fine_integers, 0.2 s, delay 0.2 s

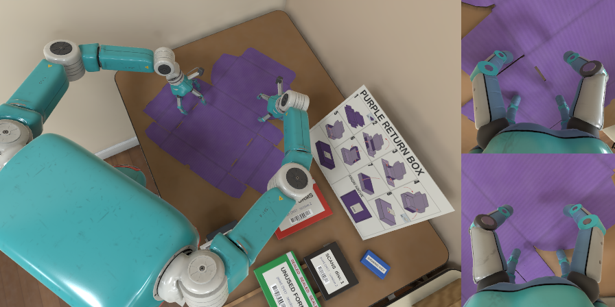R 645 -140 38, 21 42 -88, -5 -90 -44, 102, tips 0 -56 123, 57 0 123, 0 59 123, -57 0 123. L 515 133 34, 5 -32 -94, 14 -93 33, 100, tips 0 57 123, 57 0 123, 0 -57 123, -57 0 123. Base. Camera 122 -297 1018, 28 18 -94, 53 -85 -1
64517,-13960,3790,-26786,1280,-2758,10186,0,-5632,12331,5652,0,12308,0,5893,12289,-5652,0,12308,51538,13310,3367,28005,2101,373,10017,0,5688,12301,5655,0,12297,0,-5669,12322,-5653,0,12297,0,0,0

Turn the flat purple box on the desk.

66943,-12883,3832,-25924,758,-3914,10008,0,-5649,12328,5696,0,12359,0,5664,12406,-5696,0,12359,51504,13343,2941,27917,2106,321,10496,0,5675,12367,5673,0,12361,0,-6077,12319,-5671,0,12362,0,1,-5
